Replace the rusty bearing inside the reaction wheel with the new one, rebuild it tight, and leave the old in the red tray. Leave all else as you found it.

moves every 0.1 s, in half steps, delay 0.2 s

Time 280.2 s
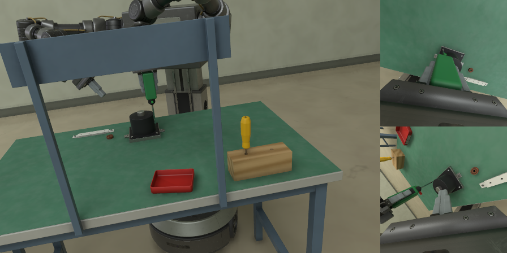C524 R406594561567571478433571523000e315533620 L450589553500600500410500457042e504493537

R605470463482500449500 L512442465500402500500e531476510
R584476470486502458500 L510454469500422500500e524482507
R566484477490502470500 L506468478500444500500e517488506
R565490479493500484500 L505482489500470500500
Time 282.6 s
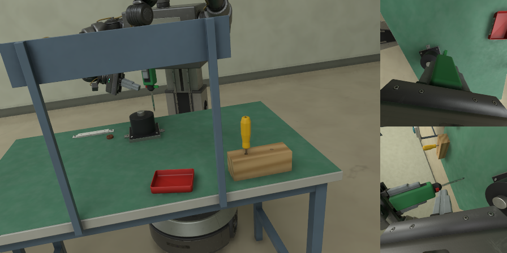C524 R439589549588537471465593512004e325552602 L453576545500600500463500407042e513488539

R429588527519500556530 L551530517500588500500e536506491
R421594529521500562500 L555532517500596500500e540510489
R418594530521500565500 L553532516500594500500e539512491
R414592529521500565500 L544524513500576500500e529508492
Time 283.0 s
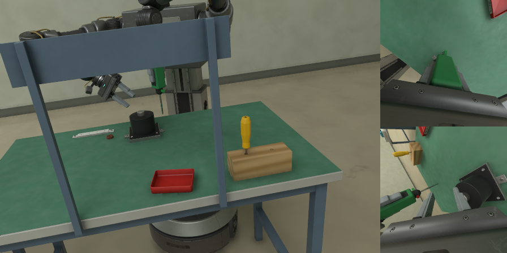C524 R425606554567570478433571522048e326540600 L462583548500600500417500444042e519490537

R413592531523500566500 L530518512500554500500e520508494
R413590531521500565500 L516508505500530500500e511504497
R414584529520500564500
R429566524517500553500
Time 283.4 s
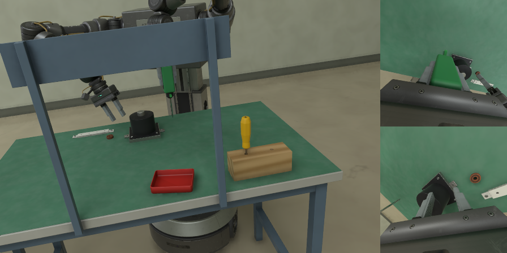C524 R407625561529595491410530530048e336532589 L469587550500600500401500483042e524491535

R449548518514500539500
R472528511507500523500
hold
hold
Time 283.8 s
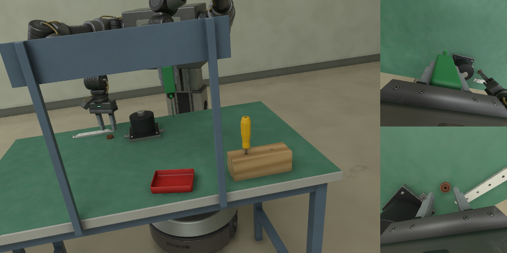C524 R396636564501600500405501532048e347533580 L469587550500600500401500483042e524491535

hold
hold
hold
R504500500
hold
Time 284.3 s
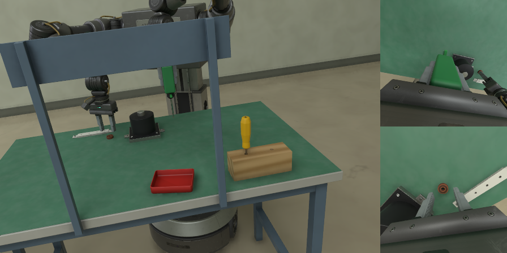C524 R395636564500600500405500532048e347533580 L469587550500600500401500483042e524491535

hold
hold
R500516500
R500534500
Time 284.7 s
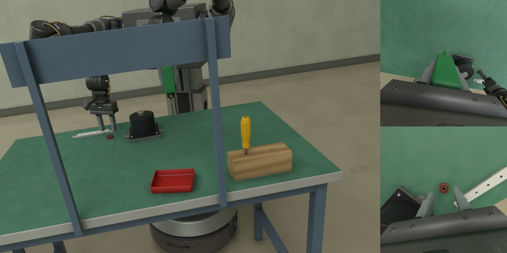C524 R396636564500600500405500532048e348533579 L469587550500600500401500483042e524491535

R500538500
R499532502
R499518502
hold
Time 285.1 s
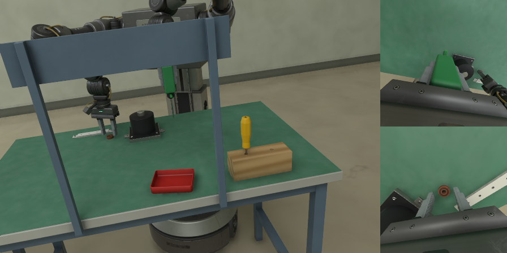C524 R396642564500600500405500532048e348539578 L469587550500600500401500483042e524491535

hold
R500498500500498500471
hold
R500500500500500500500
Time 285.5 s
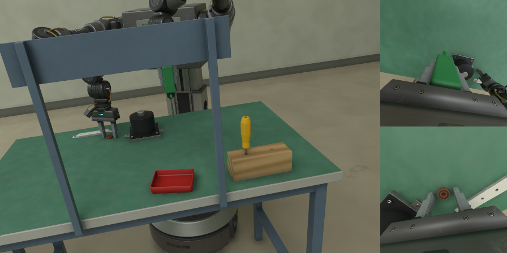C524 R396644564500600500405500531048e348539578 L469587550500600500401500483042e524491535

hold
hold
hold
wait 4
R499500502
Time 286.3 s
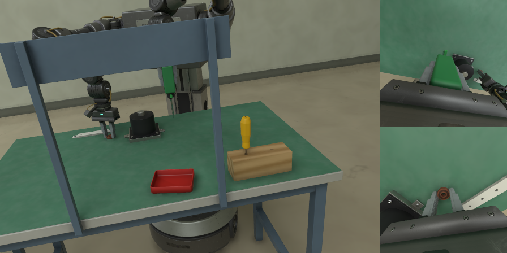C524 R396644564500600500405500531029e348539578 L469587550500600500401500483042e524491535

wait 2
L519498484
L542498462
L567498440
L582498428
L586498424e592514507
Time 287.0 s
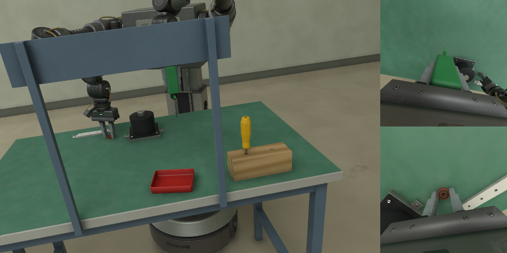C524 R396644565500600500405500531029e348539578 L477587543500600500401500483042e534493534

R500500500 L586498424e586512513
L584498425e580516514
L584498425e571518515
L585498423e562516514
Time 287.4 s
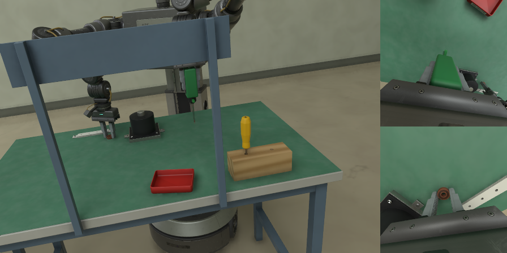C524 R396644564500600500405500531029e348539578 L495587526500600500401500483042e553497536

L587498422e554516515
L585498423e544514513
L585498423e536514510
L586498421e528512508
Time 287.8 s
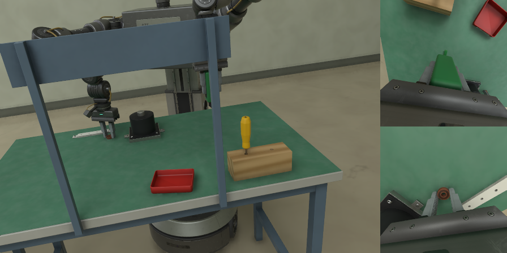C524 R396644564500600500405500532029e348539578 L513587510500600501401500483042e564501539

L585498423e518512504
L585498423e507510500
L583498422e498508496
L583496422e487506490
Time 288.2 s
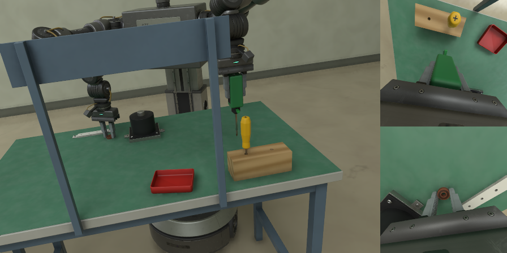C524 R396644564500600500405500532029e348539578 L531588494500600501401500483042e569504540

L582496424
L566496438
L547496454
L522496476
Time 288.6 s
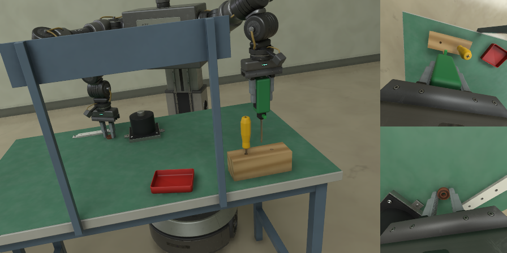C524 R396644564500600500405500532029e348539578 L548588479499600501401500483042e566506537

L505496491
hold
hold
hold
